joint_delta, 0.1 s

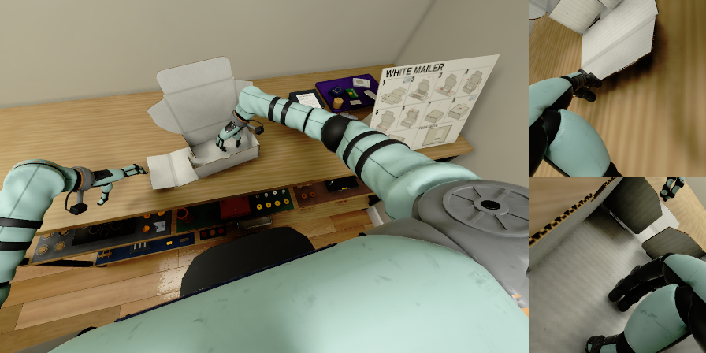R joints 61 24 -56 59 113 -73 -42, 525 -30 865, 1 0 -100, -4 100 0, 37, tips 13 15 104, 18 65 105, 4 64 105. L joints 16 53 -13 102 88 -82 -8, 443 332 885, 1 17 -98, -62 77 13, 81, tips 13 31 89, 21 -114 87, 3 -111 91. Torso joints 306. Base. Head -17 58. Camera 87 -19 1416, 44 -16 -88, -30 -95 2

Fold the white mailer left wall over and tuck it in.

R501492494486493501497505t500499500i500508500m500502501 L493489498478487517471500t501500500i497503503m500500500 B500500500
